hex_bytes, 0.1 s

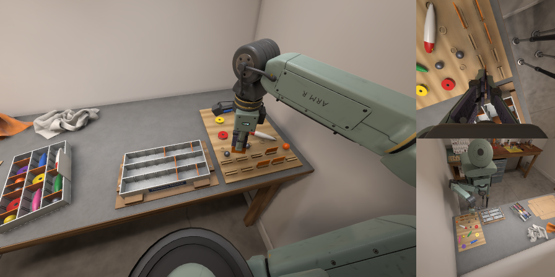R 95 362 322, 1 100 0, -14 0 -99, 2. Base. Head -14 46. Camera 1261, 0 72 69, 100 0 0

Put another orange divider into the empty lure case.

6E88C07FF7FF7F49B4FFF800800800800800
